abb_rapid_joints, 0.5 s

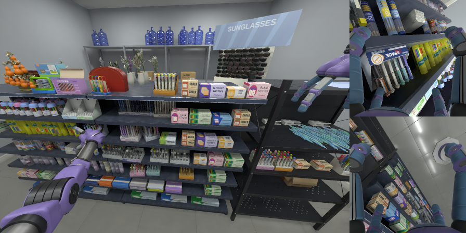R joints 1 131 71 -98 130 29, 433 -662 1404, 0 0 -100, 0 100 0, 195, tips 0 -110 179, 109 0 179, 0 109 179, -109 0 179. L joints 64 9 23 -38 -44 6, 962 529 1023, 69 60 -41, -72 59 -36, 195, tips 0 110 179, 110 0 179, 0 -109 179, -110 0 179. Camera 111 -15 1562, 89 -15 -43, -16 -99 0
T_ROB_R: MoveAbsJ [1.0,130.7,71.2,-97.9,129.6,28.7], vmax, fine, tool0;
T_ROB_R: g_MoveTo 195.4;
T_ROB_R: Set_thumb [0.0,-109.6,178.9];
T_ROB_R: Set_index [109.4,0.0,179.0];
T_ROB_R: Set_middle [0.0,109.4,179.0];
T_ROB_R: Set_ring [-109.4,0.0,179.0];
T_ROB_L: MoveAbsJ [63.7,8.6,23.3,-38.1,-44.2,6.3], vmax, fine, tool0;
T_ROB_L: g_MoveTo 195.4;
T_ROB_L: Set_thumb [0.0,109.9,178.9];
T_ROB_L: Set_index [109.6,0.0,178.9];
T_ROB_L: Set_middle [-0.4,-109.0,179.2];
T_ROB_L: Set_ring [-110.0,-0.3,178.6];

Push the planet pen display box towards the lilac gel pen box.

T_ROB_L: MoveAbsJ [63.8,8.5,23.1,-38.7,-45.0,7.4], vmax, fine, tool0;
T_ROB_L: Set_thumb [0.0,109.5,178.8];
T_ROB_L: Set_index [109.6,0.0,179.2];
T_ROB_L: Set_middle [-0.4,-110.0,179.2];
T_ROB_L: Set_ring [-109.5,-0.1,178.8];
